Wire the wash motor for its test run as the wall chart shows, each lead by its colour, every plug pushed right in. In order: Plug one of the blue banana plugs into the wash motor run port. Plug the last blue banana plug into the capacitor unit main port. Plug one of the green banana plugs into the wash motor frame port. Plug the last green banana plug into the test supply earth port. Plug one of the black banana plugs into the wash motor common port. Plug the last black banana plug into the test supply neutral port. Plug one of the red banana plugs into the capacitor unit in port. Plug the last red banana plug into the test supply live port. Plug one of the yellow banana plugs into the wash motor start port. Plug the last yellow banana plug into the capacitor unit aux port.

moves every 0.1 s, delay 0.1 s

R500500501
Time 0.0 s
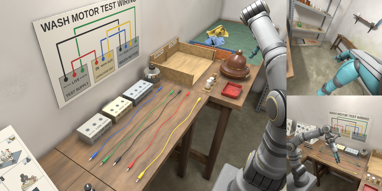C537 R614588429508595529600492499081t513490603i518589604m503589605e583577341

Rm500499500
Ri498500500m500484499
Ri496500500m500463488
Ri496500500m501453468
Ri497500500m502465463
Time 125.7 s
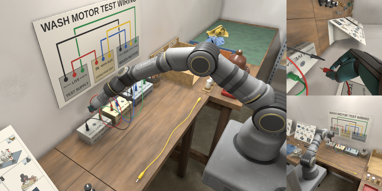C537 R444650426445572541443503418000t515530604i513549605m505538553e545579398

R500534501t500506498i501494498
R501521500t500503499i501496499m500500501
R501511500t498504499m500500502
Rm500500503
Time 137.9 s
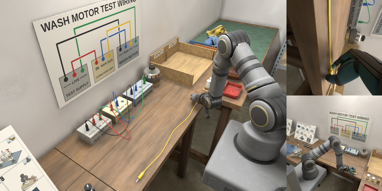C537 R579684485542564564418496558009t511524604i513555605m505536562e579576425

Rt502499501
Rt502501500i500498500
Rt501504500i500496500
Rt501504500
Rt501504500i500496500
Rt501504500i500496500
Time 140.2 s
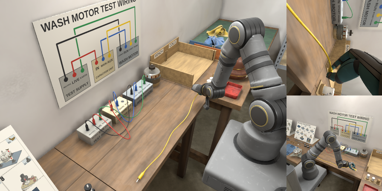C537 R577666482537573557427485567002t512529604i513550605m505537556e584560414

R497479496498506509500
hold
hold
R499498500
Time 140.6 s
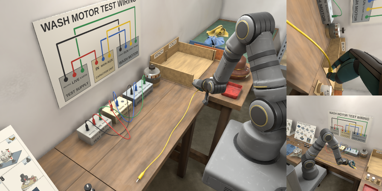C537 R576661481534577554432480571002t512529604i513550605m505537556e586556410

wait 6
R499500500
hold
hold
hold
R495498501499503504500
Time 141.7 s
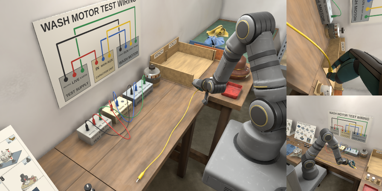C537 R575661481534577554432480571002t512529604i513550605m505537556e586556410

R490496502498506509500
R480492504496511517500
R473488505495515524500
R465486506494519530500
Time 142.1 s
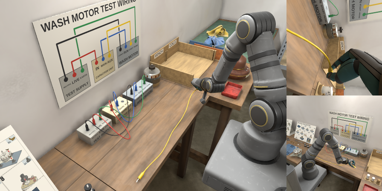C537 R572660481530581550439476576002t512529604i513550605m505537556e585555409

R462484506493522533500m500500501
R459484506492523535500t501505499i501495499
R457483505492523535500t501506498i501494498m500500499e499498497
R455483505492523536500t501507498i501493498
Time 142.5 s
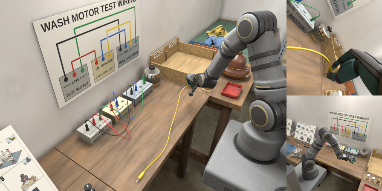C537 R560656483510591540468465588002t512529604i514550605m505537556e585554407

R454482506493523536500t501508497i501492497m500500498
R453483506492523536500t501509497i501491497m500501498
R452483506492523536500
R450482505492523536500
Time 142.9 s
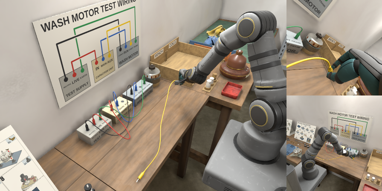C537 R546651485484593534504466594001t512529604i513549605m505538554e583554407

R448482505492523536500m500500499
R445482507492523535500
R442482509493523534500
R436484517493520531500
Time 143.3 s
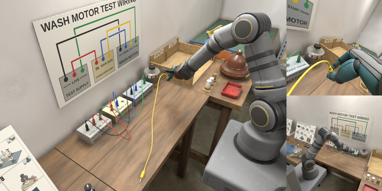C537 R530645487459585534537481591001t512529604i513549605m505538553e580556409

R431487525495517526500
R429492534496512519500e471541526
R432500538498508513500
R448516533
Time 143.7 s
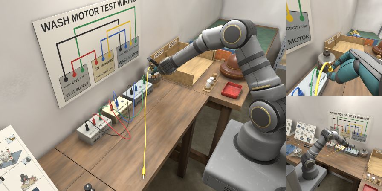C537 R509641495444573538555498584001t512529604i513549605m505538553e572567415

R466532524499502504500
R482544513500501502500
R493548506
R498543502
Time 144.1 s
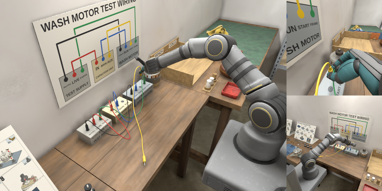C537 R498650502442571539558502582001t512529604i513549605m505538553e565580421

R500534500t501507498i501493498
R500521500t501504499i501496499
Rt501503500m500499502
R501505500m500499503
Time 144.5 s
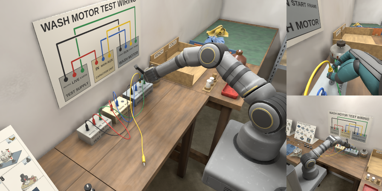C537 R497660502441571540557502582002t512529604i513549605m505538553e563585422

Rt501504499
Rt501505499m500500502
hold
hold
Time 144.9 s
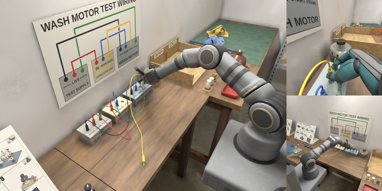C537 R497661502442571540557502582002t512529605i514549605m506537556e563585422

R501501500498500500500
R501501499497500501500
R501501499496500501500
hold
hold
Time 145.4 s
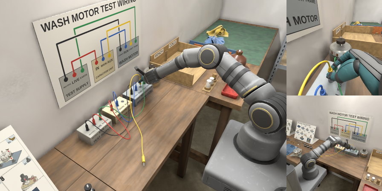C537 R498662502441571538558504582002t512529605i514549605m506537556e563585422

R500500500
hold
hold
R500501500
R500503500
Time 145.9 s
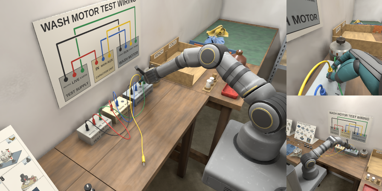C537 R498662502441572537557505582002t512529605i514549605m506537556e563585422

R500504500
R500505500
R500504501
hold
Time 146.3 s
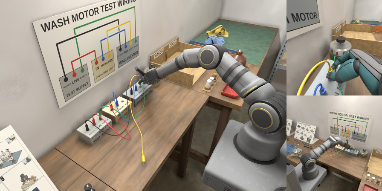C537 R497663502441572537557505582002t512529605i514549605m506537556e563586422

hold
hold
R500500500t501506498i500493498
R500501500t501511496i501489496
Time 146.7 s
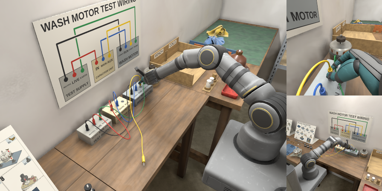C537 R497663502441572537557505582002t512529605i514549605m506537556e563586422

R500503500t502514495i502486495m500500498
R500506500
R500509500m500500498
R499512500t502516494i503484493m500501498
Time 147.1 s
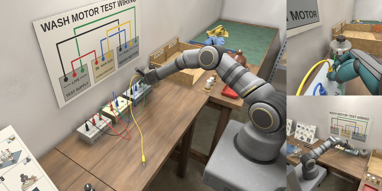C537 R498664502441572537557505582001t512529604i513548605m506537555e563587423

R499513500t502519493i503481492
R499513499t503522491i504479490
R499511499t503524489i503476488
Rt503527487i503474486
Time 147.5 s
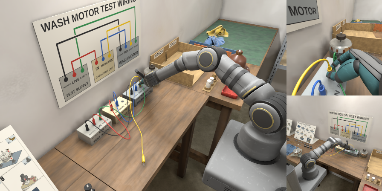C537 R498666502441571537557505582000t514530604i515548605m506538553e562589423

R499508500t503528487i504473485
hold
Rt503528486
hold
hold
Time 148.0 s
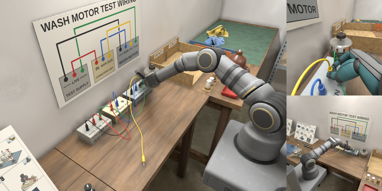C537 R498667502441571538557505582000t513530604i514548605m506538553e562589423

R500503500t502520491i503480490m500500501
R500501500t500504498i500496498m500500504
R500500501t500492500i499508500m500498507
R501499500t499491500i498510500m500499507
R506493497t499490501i498510500
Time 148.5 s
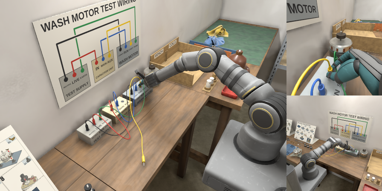C537 R497667502441572537557505582005t513527604i514552605m506537558e562589423

R511484493t500495501i499507500
R517469486502499501500t500499500i499505500m500500502
R520457478505498503500
R521456462513494509500t500501500i500499500e523446482
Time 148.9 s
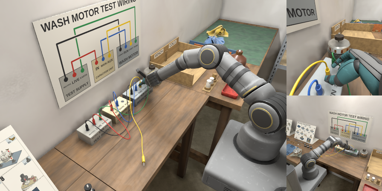C537 R500662500440571537557505582016t513520604i512561605m506537562e565580421

R518462445520489515500i500497500e523454483
R512472431525483518500e520467488
R506478423527477519500
R500484421525470515500i500499500
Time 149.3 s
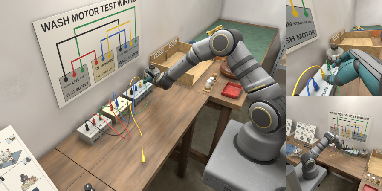C537 R506650482427552544546491588014t513521605i512559605m506537563e571568416

R498490424523465508500
R495496428520462501500
R494501433519461495500
R493503437517460491500
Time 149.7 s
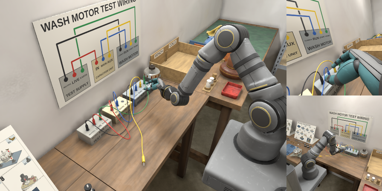C537 R504647460412541525513472595014t513521605i512558605m506537563e572566415

R493505440517460488500
R493507442515460487500
R493509443513460486500
R493511444510459485500
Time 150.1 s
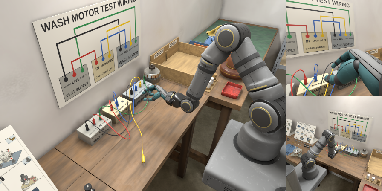C537 R501649441414551496472458586014t513521605i512558605m506537563e572564413

R494514446508459484500
R495515448505459483500
R495518450502459482500
R495519451500460481500
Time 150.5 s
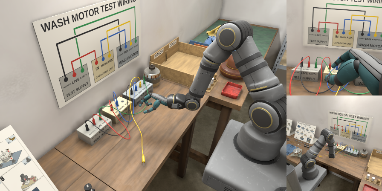C537 R500653426428563471437460567014t513521605i512558605m506537563e572562411

R495521453499460481500
R495523455499460480500
R495525458498460480500
R495527463497462481500
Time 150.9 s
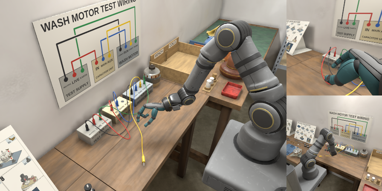C537 R499660409464574444407478530014t513521605i512558605m506537563e568563410

R496529469497465483500
R497527478497471486500
R499522485497478489500
R500514492498486493500
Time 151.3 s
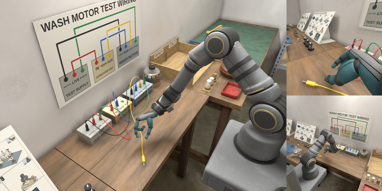C537 R498669400496575434400494499014t513521605i512558605m506537563e560571410

R500507496
hold
hold
hold
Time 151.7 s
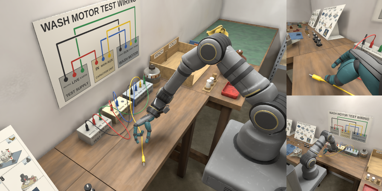C537 R498670399503574433400497492014t513521605i512558605m506537563e558573410

hold
R501505495t500502500
R501510489t501507498i501494499m500500499
R502519480t500502500i500498500
R503525474t500505499i501496499
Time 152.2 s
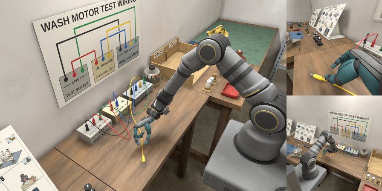C537 R499673397503574433400497492008t513525604i513555605m506537562e557574410

R503527475t501511497i502490497m500500498
R503527480t500501500i500499500m499500500
R502522487t500495501i499504501
R501518493t499492502
